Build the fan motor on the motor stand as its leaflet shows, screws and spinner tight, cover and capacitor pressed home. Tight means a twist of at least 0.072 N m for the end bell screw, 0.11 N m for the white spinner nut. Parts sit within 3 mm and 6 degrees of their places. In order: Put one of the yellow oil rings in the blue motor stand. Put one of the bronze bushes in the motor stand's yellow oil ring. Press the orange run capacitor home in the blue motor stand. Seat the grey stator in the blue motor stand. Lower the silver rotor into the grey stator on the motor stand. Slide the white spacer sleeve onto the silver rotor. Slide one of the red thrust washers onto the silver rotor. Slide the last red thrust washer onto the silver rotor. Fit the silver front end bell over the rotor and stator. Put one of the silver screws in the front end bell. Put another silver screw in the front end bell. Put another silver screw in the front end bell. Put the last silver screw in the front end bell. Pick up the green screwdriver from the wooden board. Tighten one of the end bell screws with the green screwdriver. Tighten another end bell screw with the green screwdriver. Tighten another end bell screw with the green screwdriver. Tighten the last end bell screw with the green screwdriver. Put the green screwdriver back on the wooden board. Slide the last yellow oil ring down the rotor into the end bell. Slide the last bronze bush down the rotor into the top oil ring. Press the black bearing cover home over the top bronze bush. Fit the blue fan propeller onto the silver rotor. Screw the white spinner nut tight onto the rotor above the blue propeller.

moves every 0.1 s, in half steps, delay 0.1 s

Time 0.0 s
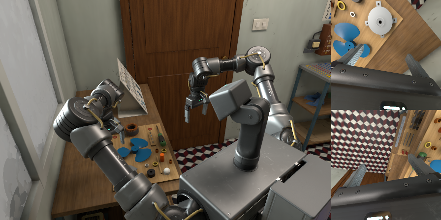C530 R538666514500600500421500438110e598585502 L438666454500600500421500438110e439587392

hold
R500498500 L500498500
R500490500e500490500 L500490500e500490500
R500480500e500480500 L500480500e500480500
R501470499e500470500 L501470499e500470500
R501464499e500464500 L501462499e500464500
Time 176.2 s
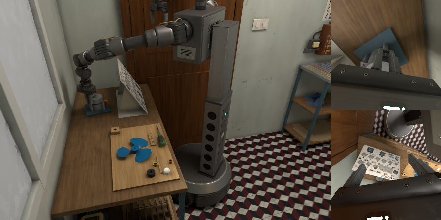C530 R488576651501600500571499430110e526496703 L373686591500600500408500540016e419588562

L526442481
L551446464
L572472445
L581504440
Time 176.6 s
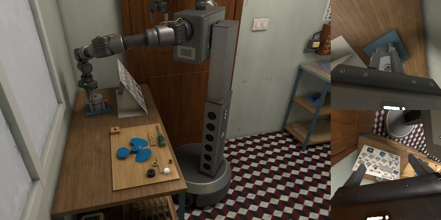C530 R488576651501600500571499430110e526496704 L382676585499600500408499540025e422582547

L584536437
L584546440
L584550440e536514430
L584544440e537510434
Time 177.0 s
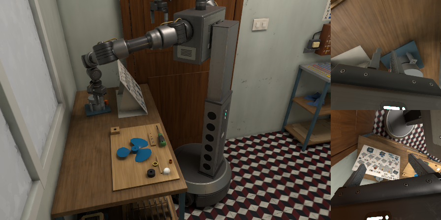C530 R488576651501600500571499430110e526496704 L400685571500600500408500540025e429585530

L584534440500508500500e540504434
L581522440500516500500e543500434
L572512448501526499500e540492442
L565506452501534499500
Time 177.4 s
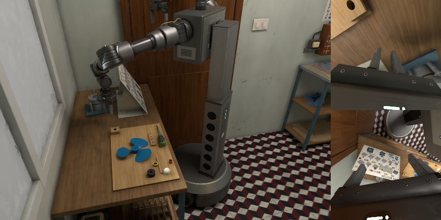C530 R488576651501600500571499430110e526496704 L414689561500600500413500549025e437585517

L560502456500538500500
L559500458500540500500
L560500459500540500500
L560500456500538500500
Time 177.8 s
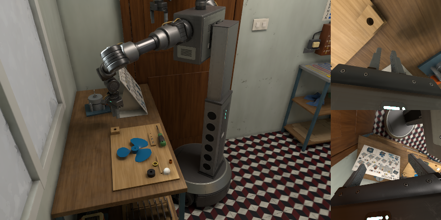C530 R488576651501600500571499430110e526496704 L428690551500600500432500573025e445583507

L560498456500538500500
L559498458500538500500
L559500458500538500500
L560500456499538499500
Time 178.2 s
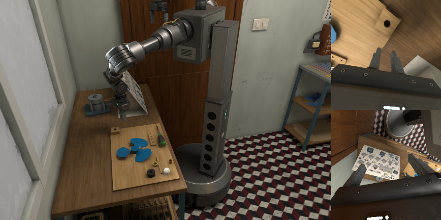C530 R488576651501600500571499430110e526496704 L438689544499600500451500587025e454580499

L560500456499540499500
L559500458501540499500
L559500458501538499500
L559500458500538500500
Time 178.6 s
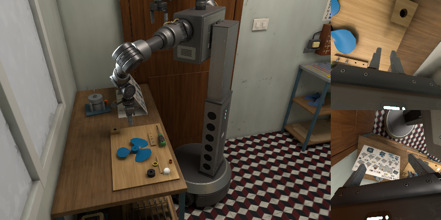C530 R488576651501600500571499430110e526496704 L452690534500600500480500598025e463576493

L559500458500538500500e552478469
L559500458500538500500
L559498458500538500500
L560500456500540500500
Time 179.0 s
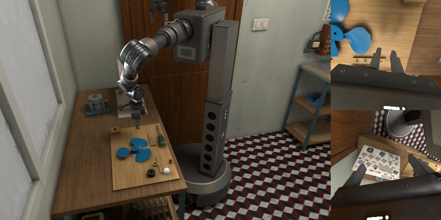C530 R488576651501600500571499430110e526496704 L462690526500600500503500600025e473572487

L560502456500540500500
L557504459500538500500
L553510463500534500500
L545516467500530500500e504488499
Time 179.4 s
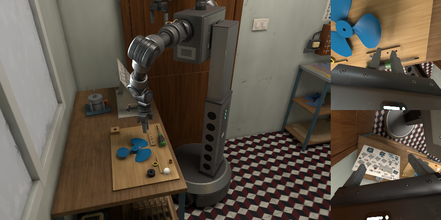C530 R488576651501600500571499430110e526496704 L475691517500600499532501595025e480567484

L532522476500522500500e484500506
L519524485500514500500e471504510
L509518495e477506507
hold
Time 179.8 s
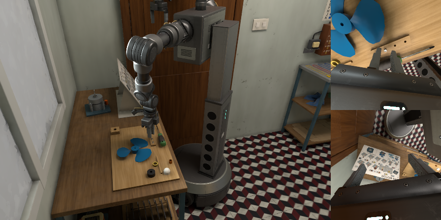C530 R488576651501600500571499430110e526496703 L478695514500600500540500592025e476568486

L500500500
hold
hold
L500510500
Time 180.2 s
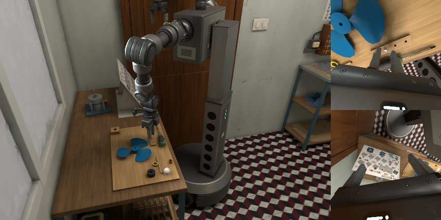C530 R488576651501600500571499430110e526496704 L478695514500600500540501592025e476568486

L500522500
L500524500
L500518500e480514510
L500510500e485508508
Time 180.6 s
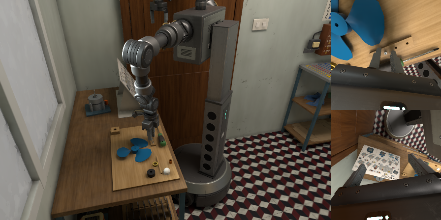C530 R488576651501600500571499430110e526496704 L478699514500600500540500592025e472571488

Le494502505
L501500501
hold
hold
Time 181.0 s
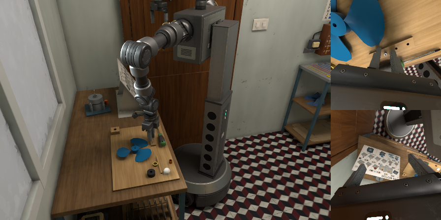C530 R488576651501600500571499430110e526495704 L478700514500600500540501592025e471572488

L500500500500500500475
hold
hold
hold
hold
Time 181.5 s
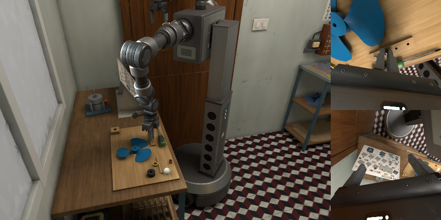C530 R488576651501600500571499430110e526495704 L478700514500600500540500592008e471572488

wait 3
L500494500
L500488500
Re500502500 L501484501e504484499
L497482503e503484500
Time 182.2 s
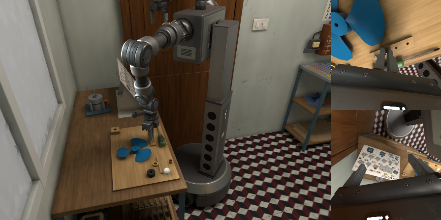C530 R488576651501600500571499430110e526496704 L478698514500600500540500592008e472570488

L484472506500502500500e510474496
L462462515
L433464531501506499500
L409474542501508499500
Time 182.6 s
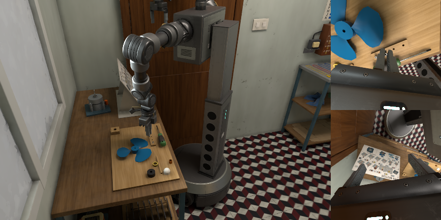C530 R488576651501600500571499430110e526496704 L469691518500600500543500591008e474566487

L396486552500510500500
L393494554500508500500
L394496559499508499500
L397496559497508500500
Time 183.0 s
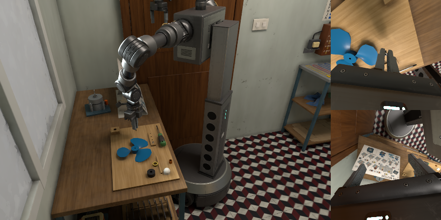C530 R488576651501600500571499430110e526496704 L450689528500600501547499588008e466572491

L401494563499510501500
L402492565500510500500
L403494569500510500500
L405496570500508500500
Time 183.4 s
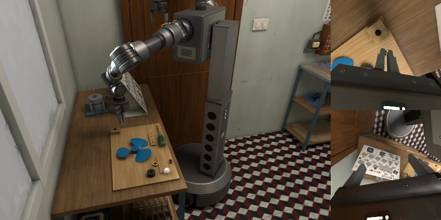C530 R488576651501600500571499430110e526496704 L430688541501600500553499585008e454581499

L406498572499508501500e433534563
L409496575499510501500
L410488576499510501500
L416480577500508500500
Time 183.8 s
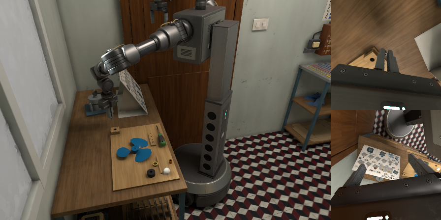C530 R488576651501600500571499430110e526496704 L411687555500600500558500581008e441587513

L418466577501508501500e444502572
L424454577500508500500
L428444576
L434440576e451474583
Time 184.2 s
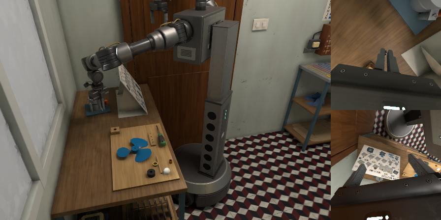C530 R488576651501600500571499430110e526496703 L395679571501600501562499578008e430587528

L437440576499500501500e452452587
L435438578e456438591
L437440582e458438600
L436446585e465440610
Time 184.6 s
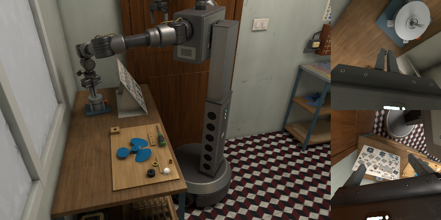C530 R488576651501600500571499430110e526496704 L382666587500600500562500578008e421576546

L436460588e472454620
L436480590
L447524578
L460564563
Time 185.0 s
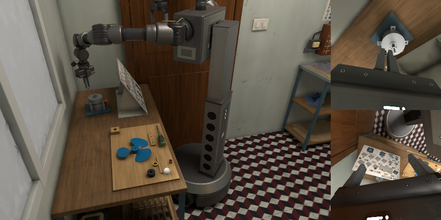C530 R488576651501600500571499430110e526496703 L370662604501600500562500578008e417572572

L471582545
L480576532
L491556517
L498538504
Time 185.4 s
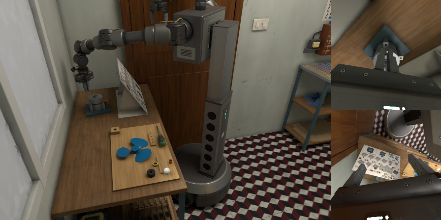C530 R488576651501600500571499430110e526496704 L366677612500600500562500578008e419585590

L501522499
L501516499
L500514500
L500514500
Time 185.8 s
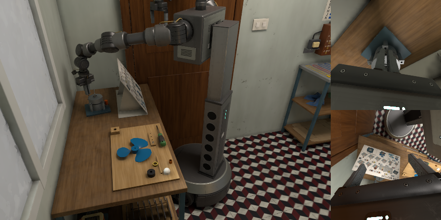C530 R488576651501600500571499430110e526496704 L366681612500600500562500578008e420588592

hold
hold
hold
hold
hold
